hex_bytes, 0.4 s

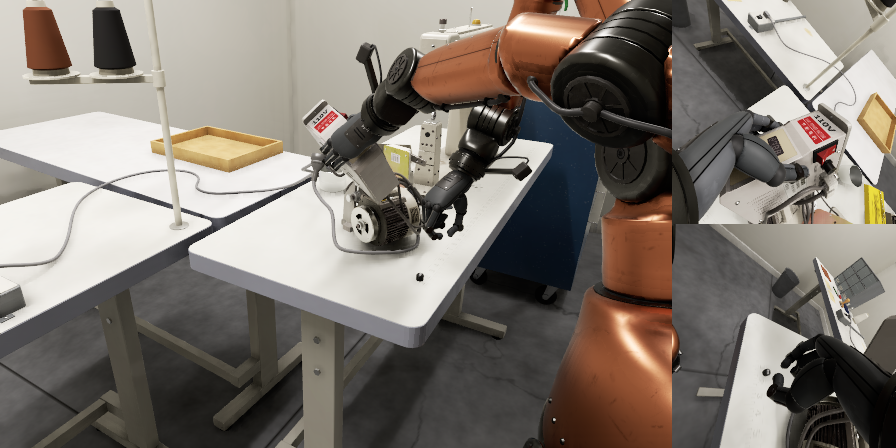R 192 388 774, 6 100 -2, -89 5 -46, 4, tips 15 28 90, 15 51 91, 5 37 62, -8 34 55. L 13 232 841, -8 34 94, 73 -62 29, 48, tips 12 -10 105, 18 -71 105, 3 -71 105, -11 -72 102. Camera 471, 0 42 91, 100 -1 0

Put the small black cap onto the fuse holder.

82485A8617877A679BF3F8008008008008008008008008008008008008057F7800800800800955800800800800800800800800800800800800
